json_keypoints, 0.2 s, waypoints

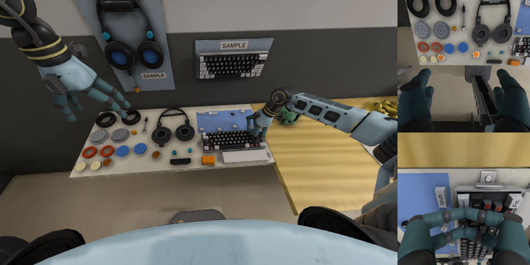R 481 -289 27, 0 23 -97, -100 -1 0, 0, tips 18 -5 107, 19 6 107, -19 6 109, -19 -6 109. L 394 241 302, 0 0 -100, 0 -100 0, 112, tips 19 66 131, 19 -66 131, -19 -66 131, -19 66 131. Camera 123 -4 558, 57 -5 -82, -8 -100 0
{"right": {"points": [481.2, -317.1, 143.5, 491.4, -289.2, 26.8, 471.4, -289.3, 26.8], "thumb": [18.5, -4.8, 106.9], "index": [18.6, 6.3, 106.8], "middle": [-18.6, 6.3, 108.6], "ring": [-18.6, -6.3, 108.7]}, "left": {"points": [393.9, 240.7, 422.4, 394.0, 174.7, 302.5, 393.8, 306.4, 302.4], "thumb": [18.6, 66.1, 131.0], "index": [18.6, -66.1, 131.0], "middle": [-18.6, -66.1, 131.0], "ring": [-18.6, 66.1, 131.0]}}

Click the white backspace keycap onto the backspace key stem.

{"right": {"points": [480.6, -317.5, 129.6, 490.1, -288.8, 13.0, 470.1, -288.9, 13.1], "thumb": [18.5, -3.6, 107.4], "index": [18.6, 2.3, 106.7], "middle": [-18.6, 2.3, 106.6], "ring": [-18.6, -2.3, 105.8]}, "left": {"points": [395.3, 240.2, 422.1, 395.1, 174.4, 302.1, 395.0, 306.1, 302.1]}}
